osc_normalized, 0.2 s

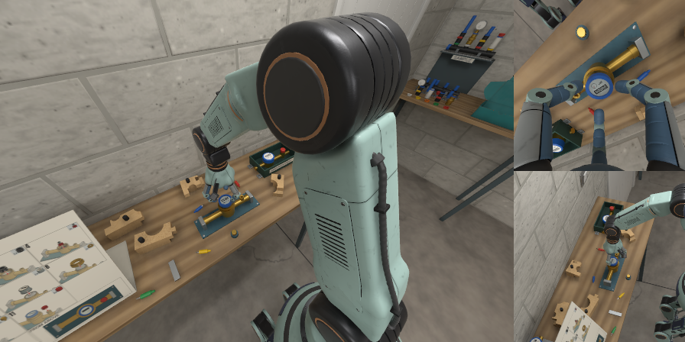R 420 33 122, 1 0 -100, 92 39 1, 55, tips 0 -36 147, 30 18 146, -31 17 146. Base. Camera 38 164 655, 56 -40 -73, -58 -81 0

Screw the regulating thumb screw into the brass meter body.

[-0.131, 0.032, 0.000, 0.000, 0.000, 0.125, 0.54, 0.000, 0.075, 0.000, -0.064, -0.037, 0.000, 0.059, -0.029, 0.000, 0.000, 0.000, 0.000]
